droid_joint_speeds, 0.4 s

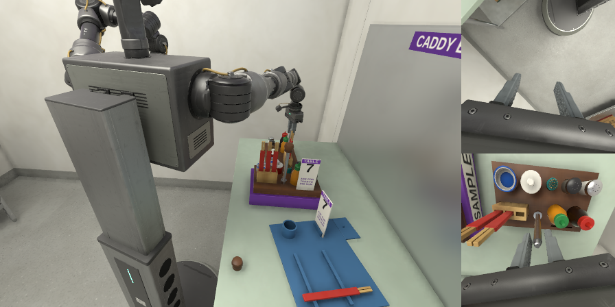R joints 87 9 -126 16 -75 34 155, 688 -343 1000, 0 0 -100, 80 61 0, 24. L joints 131 37 -111 130 -72 28 -119, 409 238 1220, 0 0 -100, -86 51 0, 60. Torso joints 856. Base. Camera -428 -483 1507, 78 35 -51, 41 -91 0

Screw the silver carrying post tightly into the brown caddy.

[0.06, 0.09, 0.02, 0.25, 0.08, -0.06, -0.63, 0.78, 0.00, 0.00, 0.00, 0.00, 0.00, 0.00, 0.00, 0.46, 0.000, 0.000, 0.000, 0.000]
